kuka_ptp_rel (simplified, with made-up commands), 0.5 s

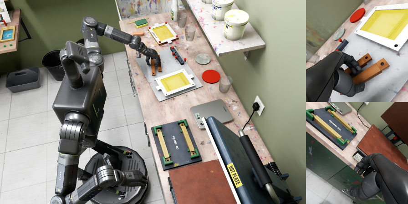R joints -10 52 38 135 76 -95 -2, 298 -360 143, 0 0 -100, 91 42 0, 39, tips 15 20 124, 21 74 125, 4 74 125, -12 74 122, -27 76 109. L joints 76 113 -100 117 70 -32 23, 289 533 42, 0 0 -100, -99 -15 0, 30, tips 15 -24 125, 24 -69 125, 7 -69 125, -10 -40 66, -21 -39 60. Torso joints 361. Base. Camera 492 -830 1383, -10 61 -79, 99 10 -5

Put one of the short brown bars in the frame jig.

R: PTP_REL {A1 0.05, A2 0.05, A3 -0.08, A4 0.01, A5 -0.02, A6 0.02, A7 0.07}
R: GRIP(39.0)
L: PTP_REL {A1 -0.32, A2 -0.87, A3 -1.76, A4 -0.73, A5 -2.04, A6 1.79, A7 1.64}
L: GRIP(29.7)
L: SET_middle({middle_x -1.0, middle_y 0.2, middle_z 0.0})
